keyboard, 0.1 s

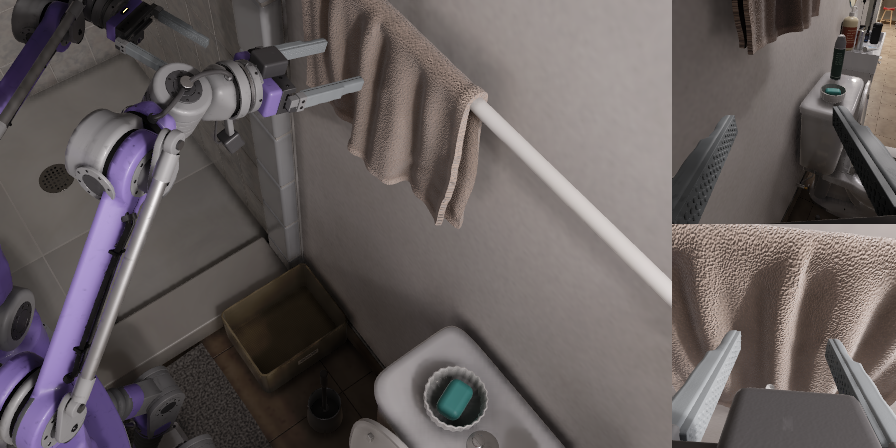R 2 733 667, 76 34 55, 58 0 -81, 71. L -252 950 885, 86 20 -46, -46 -9 -89, 80. Camera 2138, 0 87 50, 100 0 0

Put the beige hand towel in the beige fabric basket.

R> d12 f5 w6
